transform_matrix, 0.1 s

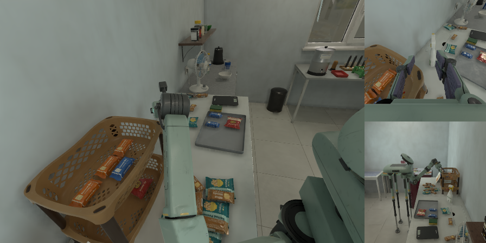R 712 -247 1297, 49 -72 -49, -84 -53 -7, 49. Base. Camera 457 281 1627, 26 -79 -56, -96 -26 -7
matrix: 0.214 -0.843 0.494 0.712 -0.447 -0.534 -0.717 -0.247 0.868 -0.068 -0.491 1.297; gripper: 0.049
base: 0.000 0.000 0.000

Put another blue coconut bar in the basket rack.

matrix: 0.307 -0.756 0.578 0.689 -0.402 -0.654 -0.642 -0.291 0.863 -0.035 -0.504 1.291
